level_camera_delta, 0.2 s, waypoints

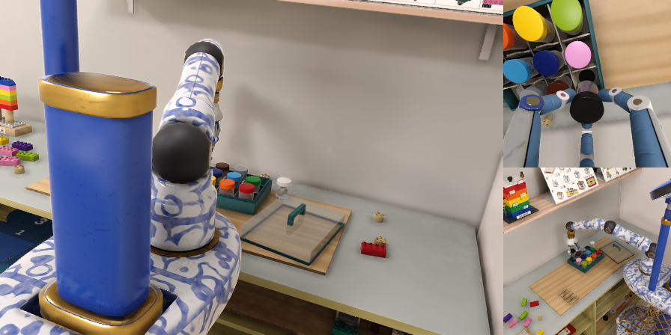R -101 490 1418, 0 100 0, -49 0 87, 38, tips 0 -27 145, 23 14 145, -23 13 145. Base. Camera 625, 3 36 93, 100 -10 0

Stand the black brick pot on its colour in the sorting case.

R500500500499499500485t500516493i477487489m521488489 B500500500
